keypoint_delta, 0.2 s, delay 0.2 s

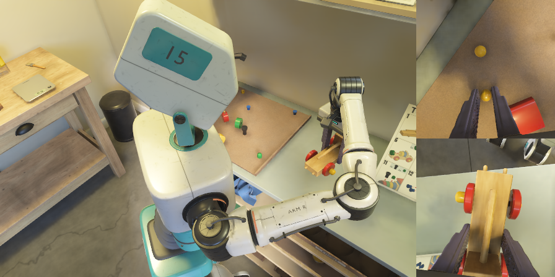R 309 785 670, 1 100 0, -56 0 83, 52. L -11 965 1287, 0 100 -1, 7 -1 -100, 21. Base. Camera 987, -8 70 71, 99 12 0

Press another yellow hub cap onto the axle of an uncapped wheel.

R500499500494501508505501492 L500495500499500521501500479 B500500500
